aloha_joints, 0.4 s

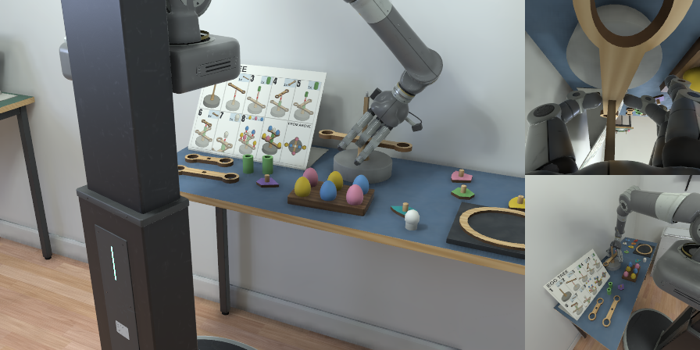R joints 9 80 -25 65 32 87 87, 632 -111 98, -12 55 -83, -97 -23 -1, 34, tips 0 -29 157, 30 96 176, 0 28 160, -30 96 176. Torso joints 935. Base. Camera -738 -926 668, 69 61 -39, 66 -75 -1
[0.166, 1.389, -0.434, 1.141, 0.551, 1.510, 1.514, 0.22, 0.000, -0.029, 0.157, 0.030, 0.096, 0.176, 0.000, 0.028, 0.160, -0.030, 0.096, 0.176, 0.935, 0.000, 0.000, 0.000]

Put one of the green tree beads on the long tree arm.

[0.169, 1.383, -0.436, 1.141, 0.544, 1.517, 1.511, 0.28, 0.000, -0.035, 0.158, 0.030, 0.122, 0.159, 0.000, 0.032, 0.160, -0.030, 0.122, 0.160, 0.936, 0.000, 0.000, 0.000]
